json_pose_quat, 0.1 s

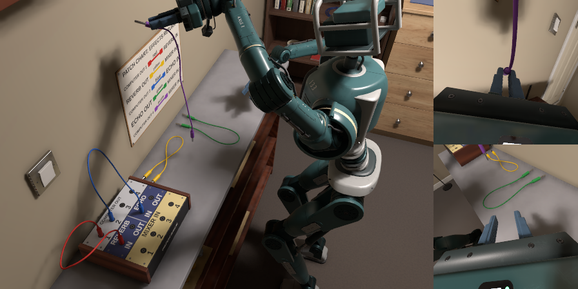R 389 -133 114, 40 71 -58, 87 -49 0, 36. L 535 289 596, 81 55 -21, -56 83 0, 13. Base. Camera 20 1129 1078, 27 -67 -69, -93 -37 -1
{"right": {"position": [0.389, -0.133, 0.114], "rotation": [0.231, -0.769, -0.447, -0.395], "gripper": 0.036}, "left": {"position": [0.535, 0.289, 0.596], "rotation": [0.599, -0.231, 0.744, 0.184], "gripper": 0.013}, "base": [0.000, 0.000, 0.000]}

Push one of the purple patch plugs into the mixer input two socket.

{"left": {"gripper": 0.000}}
